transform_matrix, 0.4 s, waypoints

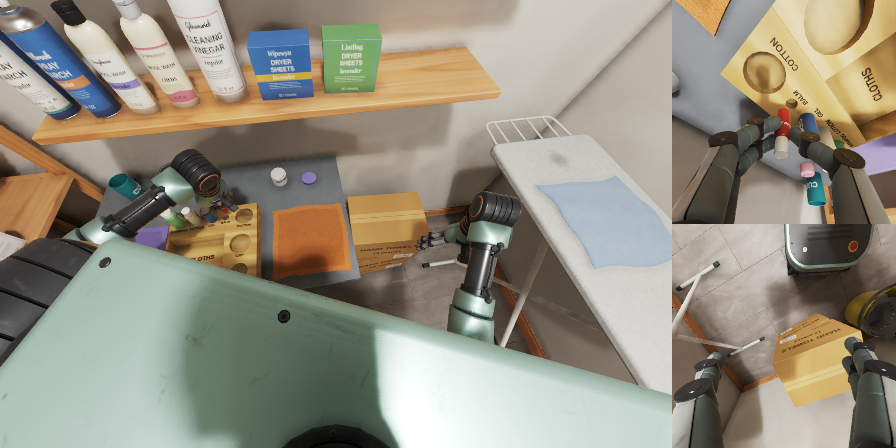R 432 -237 92, 0 0 -100, 0 100 0, 126, tips 0 -75 146, 12 74 147, -12 74 147. L 381 467 130, 14 32 -94, -94 35 -2, 8, tips 0 14 145, 12 -11 147, -12 -12 147. Base. Camera 114 19 728, 44 12 -89, 26 -97 0
right matrix: -1.000 0.000 -0.002 0.432 0.000 1.000 -0.002 -0.237 0.002 -0.002 -1.000 0.092; gripper: 0.126; thumb: 0.000 -0.075 0.146; index: 0.012 0.074 0.147; middle: -0.012 0.074 0.147
left matrix: -0.321 -0.936 0.142 0.381 -0.881 0.350 0.319 0.467 -0.348 -0.023 -0.937 0.130; gripper: 0.008; thumb: 0.000 0.014 0.145; index: 0.012 -0.011 0.147; middle: -0.012 -0.012 0.147
base: 0.000 0.000 0.000

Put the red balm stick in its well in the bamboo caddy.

left matrix: -0.339 -0.933 0.122 0.376 -0.879 0.360 0.314 0.480 -0.337 -0.001 -0.942 0.114; gripper: 0.000; thumb: 0.000 0.003 0.141; index: 0.012 -0.003 0.144; middle: -0.012 -0.004 0.144
